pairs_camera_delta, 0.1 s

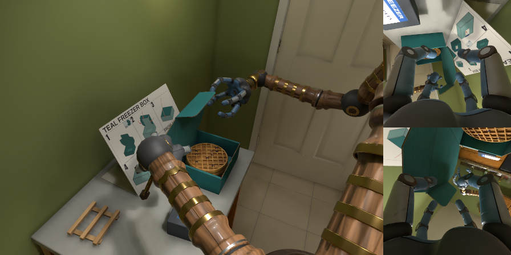R 110 -104 1173, -75 45 -48, 56 6 -82, 75, tips 0 -47 179, 48 0 178, 0 47 179, -52 -2 178. L -86 106 905, -1 17 99, -93 37 -7, 76, tips 0 48 179, 48 0 179, 0 -47 179, -48 0 179. Base. Camera 1671, 4 -81 -59

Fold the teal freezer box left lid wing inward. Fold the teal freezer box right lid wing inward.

R: position x=+2 y=-8 z=+19 rotation rx=+8.5 ry=-1.4 rz=-3.4 grip=+1 thumb thumb_x=+0 thumb_y=+0 thumb_z=+0 index index_x=+0 index_y=+0 index_z=+0 middle middle_x=-1 middle_y=+1 middle_z=+0 ring ring_x=+5 ring_y=+2 ring_z=+1 | L: position x=+3 y=-3 z=+4 rotation rx=+1.2 ry=+2.0 rz=+5.0 grip=+1 index index_x=+1 index_y=+0 index_z=+0 middle middle_x=+0 middle_y=+0 middle_z=+0 ring ring_x=+0 ring_y=+0 ring_z=+0 | base forward=+0 left=+0 turn_left=+0.0
